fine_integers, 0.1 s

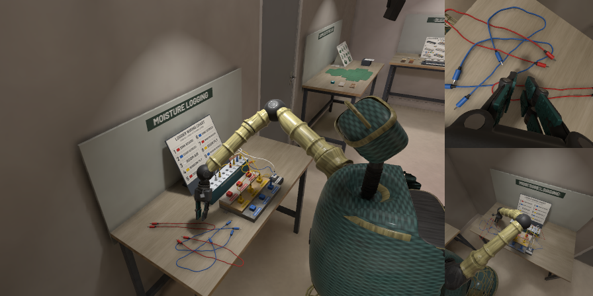R 740 -172 97, 0 40 -92, 100 2 1, 19. Base. Camera 228 808 1166, 31 -80 -52, -94 -33 -5
73973,-17229,9695,-19747,-20187,-4179,1907,0,0,0

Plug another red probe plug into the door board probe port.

78272,-16856,9959,-21027,-17546,-5870,5185,4,0,3
